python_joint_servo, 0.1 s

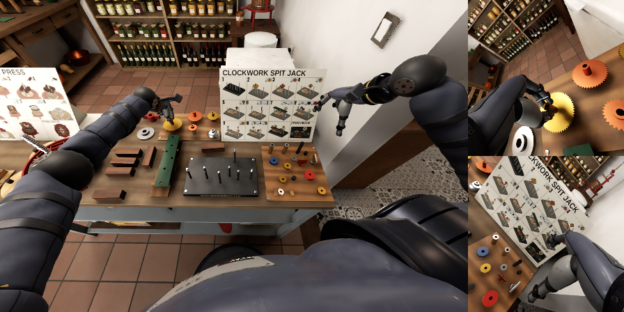R joints -20 70 40 126 70 -82 22, 416 -425 1044, 0 0 -100, 100 0 0, 96, tips 15 -12 123, 24 105 124, 6 106 125, -10 41 66, -22 39 60. L joints 72 12 -74 45 50 -50 32, 764 101 881, 3 -1 -100, -99 13 -3, 7, tips 15 -36 124, 24 -58 125, 6 -59 125, -10 -40 64, -21 -39 57. Torso joints 704. Base. Camera 120 -21 1405, 55 -16 -82, -28 -96 0
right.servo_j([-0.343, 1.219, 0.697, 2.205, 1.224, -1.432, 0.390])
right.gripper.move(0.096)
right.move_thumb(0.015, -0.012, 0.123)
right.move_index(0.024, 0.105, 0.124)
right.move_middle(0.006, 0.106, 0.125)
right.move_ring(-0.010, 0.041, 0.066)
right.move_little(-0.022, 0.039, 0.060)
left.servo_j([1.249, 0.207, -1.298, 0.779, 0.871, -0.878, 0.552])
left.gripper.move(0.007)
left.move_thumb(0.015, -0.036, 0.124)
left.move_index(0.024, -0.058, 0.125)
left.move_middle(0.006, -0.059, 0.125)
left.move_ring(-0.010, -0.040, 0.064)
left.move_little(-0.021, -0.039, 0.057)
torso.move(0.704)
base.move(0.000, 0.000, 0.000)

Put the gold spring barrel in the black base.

right.servo_j([-0.344, 1.213, 0.706, 2.210, 1.226, -1.439, 0.388])
right.move_index(0.023, 0.106, 0.124)
right.move_ring(-0.009, 0.041, 0.067)
right.move_little(-0.021, 0.039, 0.059)
left.servo_j([1.302, 0.262, -1.338, 0.906, 0.894, -0.949, 0.621])
left.gripper.move(0.000)
left.move_thumb(0.016, -0.049, 0.120)
left.move_index(0.023, -0.051, 0.123)
left.move_middle(0.006, -0.052, 0.122)
left.move_ring(-0.010, -0.040, 0.061)
left.move_little(-0.020, -0.040, 0.055)
